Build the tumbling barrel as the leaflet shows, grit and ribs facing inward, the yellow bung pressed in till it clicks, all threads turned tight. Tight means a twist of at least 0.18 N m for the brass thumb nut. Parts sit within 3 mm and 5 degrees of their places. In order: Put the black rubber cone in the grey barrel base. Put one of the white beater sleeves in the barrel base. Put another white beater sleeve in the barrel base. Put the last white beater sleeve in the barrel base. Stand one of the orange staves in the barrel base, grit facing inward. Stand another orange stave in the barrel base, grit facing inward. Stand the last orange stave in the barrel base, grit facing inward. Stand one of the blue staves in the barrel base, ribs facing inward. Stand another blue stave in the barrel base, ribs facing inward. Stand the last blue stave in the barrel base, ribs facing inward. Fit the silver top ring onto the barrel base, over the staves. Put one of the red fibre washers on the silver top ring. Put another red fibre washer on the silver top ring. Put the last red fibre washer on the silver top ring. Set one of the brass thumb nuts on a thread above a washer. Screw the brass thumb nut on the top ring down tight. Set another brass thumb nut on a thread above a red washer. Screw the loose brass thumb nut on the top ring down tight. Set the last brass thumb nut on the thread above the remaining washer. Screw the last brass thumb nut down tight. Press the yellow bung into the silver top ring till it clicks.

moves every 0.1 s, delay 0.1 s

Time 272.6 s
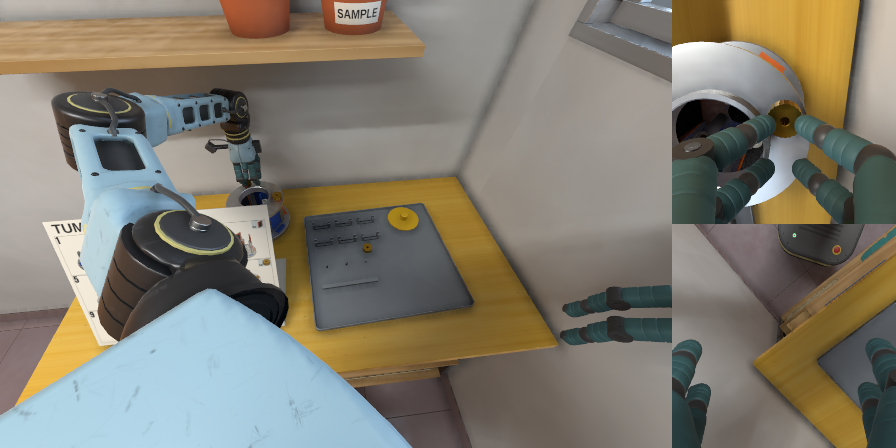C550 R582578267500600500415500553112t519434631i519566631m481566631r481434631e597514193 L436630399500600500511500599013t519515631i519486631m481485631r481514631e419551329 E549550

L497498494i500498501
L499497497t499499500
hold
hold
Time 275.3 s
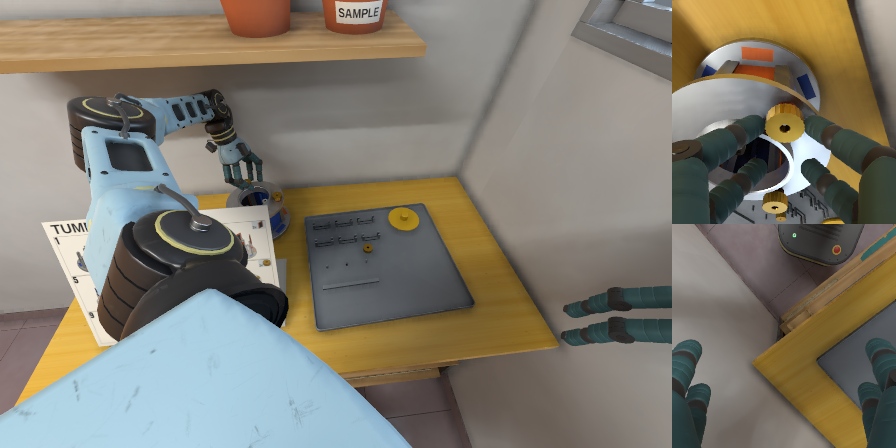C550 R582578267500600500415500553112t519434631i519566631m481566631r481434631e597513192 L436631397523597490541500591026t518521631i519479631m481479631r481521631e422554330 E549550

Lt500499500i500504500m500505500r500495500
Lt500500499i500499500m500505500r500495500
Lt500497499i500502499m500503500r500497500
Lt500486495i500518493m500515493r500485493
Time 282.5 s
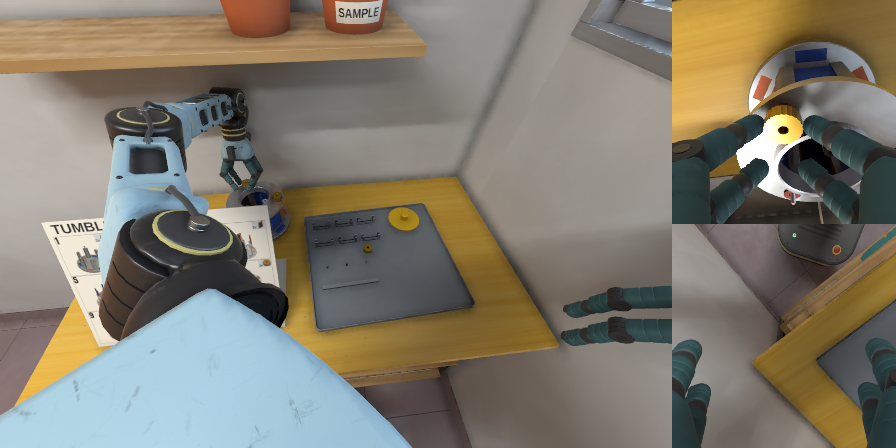C550 R582578267500600500415500553112t519434631i519566631m481566631r481434631e597513192 L432631395498597475600500493026t519521631i519479632m481481631r481519630e428558334 E549550

L503499496506471500500
L505499497503458500500m500499500r500501500
L506499499501449500500
L507499501500446500500
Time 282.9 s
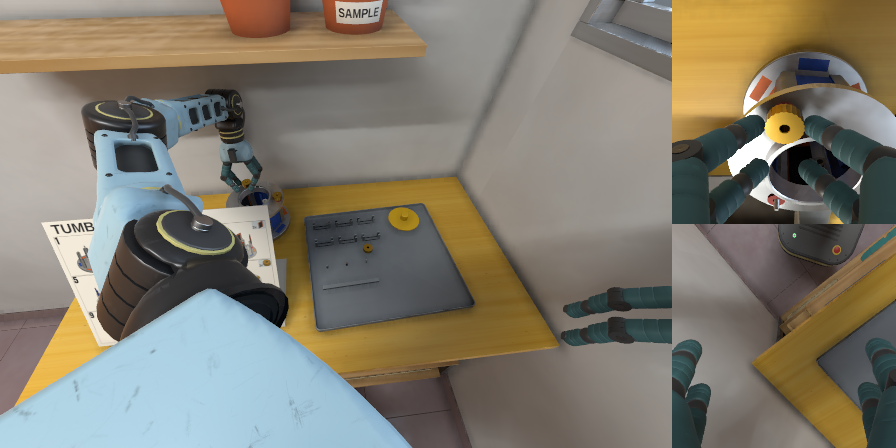C550 R582578267500600500415500553112t519434631i519566631m481566631r481434631e598514192 L433632395504598482598500521026t519521631i519479631m481480631r481520630e424555331 E549550

L507499502500445500500m500499500
L506499503500444500500
L505498504500444500500
L503498504500453500500
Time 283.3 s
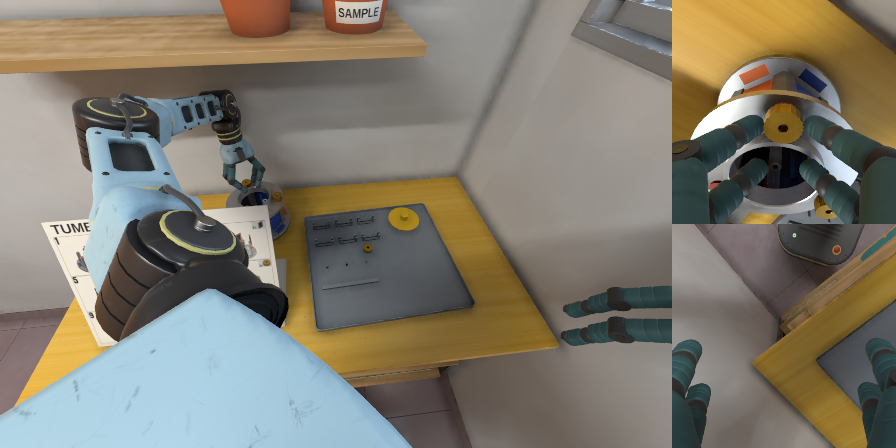C550 R582578267500600500415500553112t519434631i519566631m481566631r481434631e597513192 L435632396513598487570500572027t519521631i519478631m481479631r481520630e422553330 E549550

L502499502500468500500r500501500
hold
hold
hold
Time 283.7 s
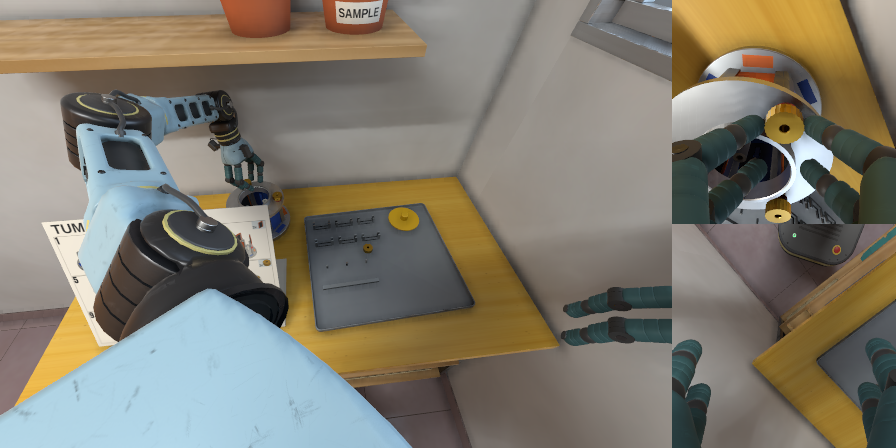C550 R582578267500600500415500553112t519434631i519566631m481566631r481434631e598513192 L436632397517598492542501591027t519521631i519478631m481479631r481521631e421552329 E549550

hold
hold
Lt500490500i500510500m500504500r500491500
hold
Lt500501500i500501500m500504500r500496500
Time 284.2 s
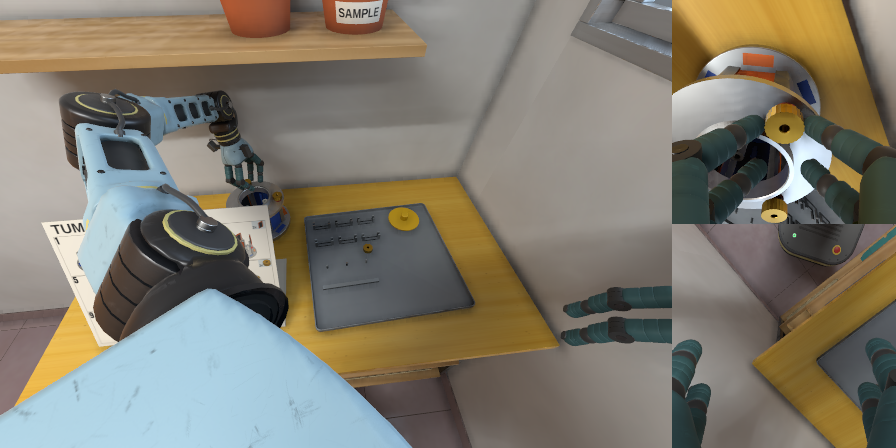C550 R582578267500600500415500553112t519434631i519566631m481566631r481434631e597513192 L436632397517598492541501591022t519519632i519481631m481481631r481518631e421552329 E549550

L500499498i500499499m500504500r500496500
Lm500504500
Lm500504500
Lt500494499i500508498m500506498r500495498
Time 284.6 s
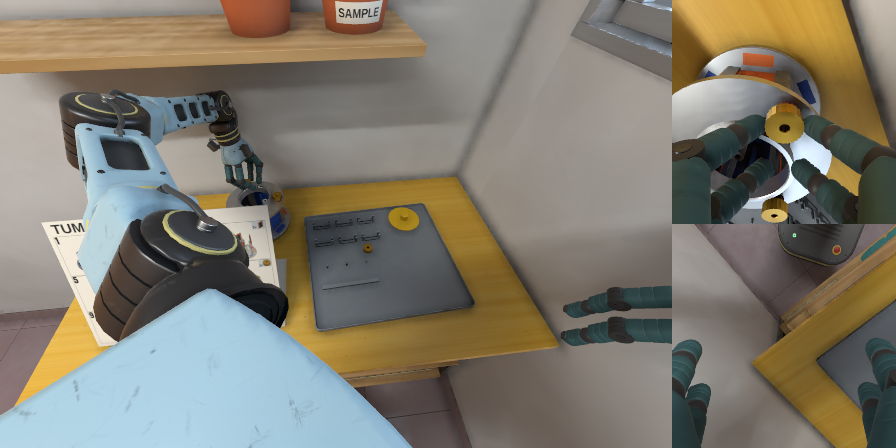C550 R582578267500600500415500553112t519434631i519566631m481566631r481434631e598513192 L436632397517598492541501591025t519521631i519480631m481485631r481512631e421552329 E549550

Lt500484494i500524490m500520490r500480490
Lt500475488i500537479m500532479r500468479
Lt500473486i500540475m500530478r500470478
L500498498501503500500r500472479
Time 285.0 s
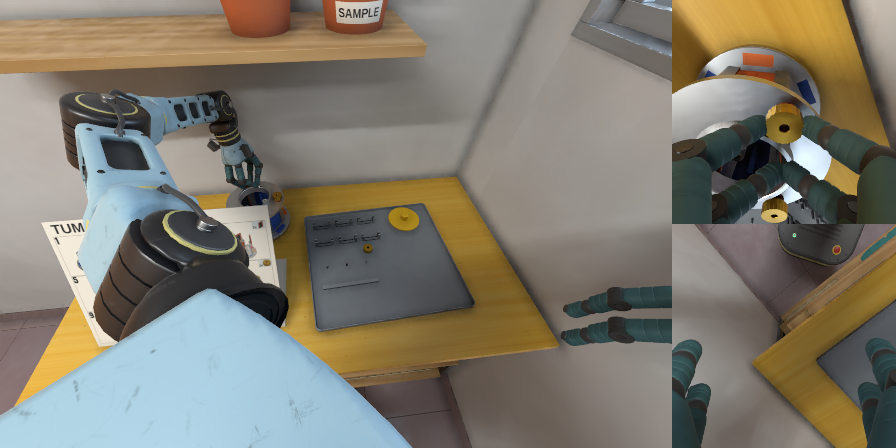C550 R582578267500600500415500553112t519434631i519566631m481566631r481434631e598513192 L436632397517598492541501591019t518518630i519482631m481494627r481504627e421552329 E549550

L499498497501509500500m500528480r500472479
L499498497501515500500
L498498496500519500500
L498498496500521500500
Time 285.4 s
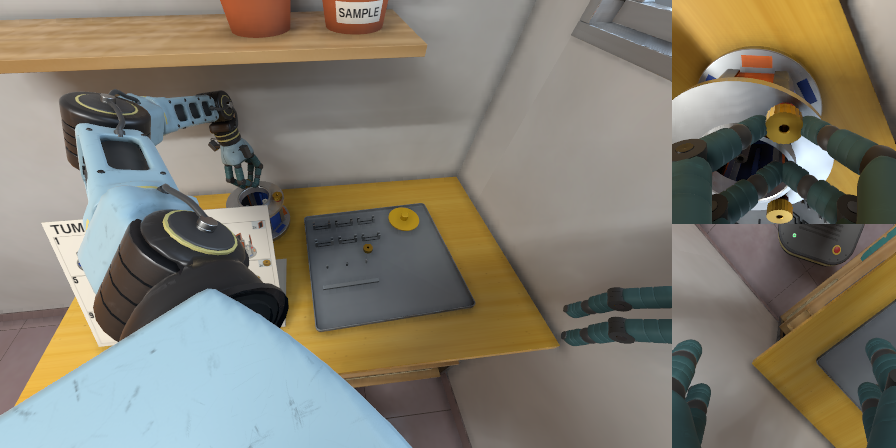C550 R582578267500600500415500553112t519434631i519566631m481566631r481434631e598513192 L436632397516598491549500587019t519517630i519483630m481494627r481504627e422553329 E549550

L498498496500522500500
L497498496501522500500
L498498496501522500500
L498498496500520500500
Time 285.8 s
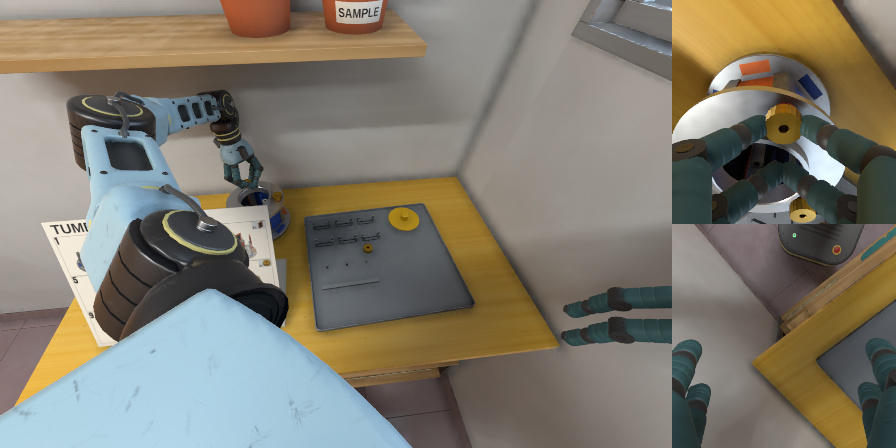C550 R582578267500600500415500553112t519434631i519566631m481566631r481434631e597513192 L435632396514598487567500574018t520517630i519483630m481494627r481504627e422553330 E549550

L498498497500516500500
L499498497500512500500
L499498497500510500500
L500499498500498500500
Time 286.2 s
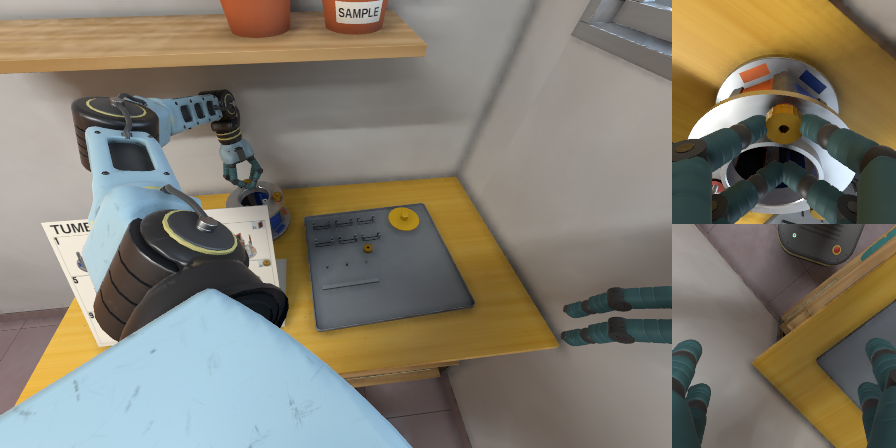C550 R582578267500600500415500553112t519434631i519566631m481566631r481434631e597513192 L435632395512598485578500562019t520517630i519482631m481494627r481504627e423554330 E549550

hold
hold
Li501540474
hold
